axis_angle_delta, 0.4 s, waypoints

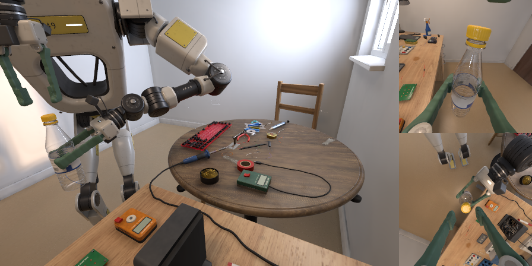R 438 24 338, 0 0 -100, 9 100 0, 52. L 442 18 172, 47 -81 -35, -87 -50 -1, 54. Camera 991 287 415, -90 21 -39, 25 96 -7

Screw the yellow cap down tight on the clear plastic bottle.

right position: -0.1 0.2 -2.1; gripper: 4.9
left position: 0.0 0.0 0.0; gripper: 5.1
